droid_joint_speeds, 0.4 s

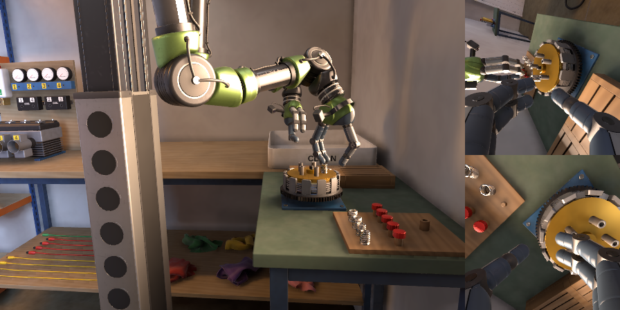R joints -37 0 101 -36 -88 -109, 438 -23 979, -2 2 -100, -81 59 3, 31, tips 0 -24 145, 12 24 146, -12 23 147. L joints 23 -13 110 20 -108 -97, 361 175 1015, 9 -87 -48, -20 46 -87, 20, tips 0 19 146, 12 -18 146, -12 -18 147. Torso joints 810. Base. Camera 296 -873 1167, -13 97 -20, 99 12 -3

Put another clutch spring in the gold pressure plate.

[0.46, -0.17, -0.14, 0.10, 0.64, -0.35, 0.75, 0.000, 0.000, 0.000, 0.000, 0.000, 0.000, 0.000, 0.000, 0.000, 0.00, 0.00, 0.00, 0.00, 0.00, 0.00, 0.84, 0.000, 0.000, 0.000, 0.000, 0.000, 0.000, 0.000, 0.000, 0.000, 0.000, 0.000, 0.000, 0.000]
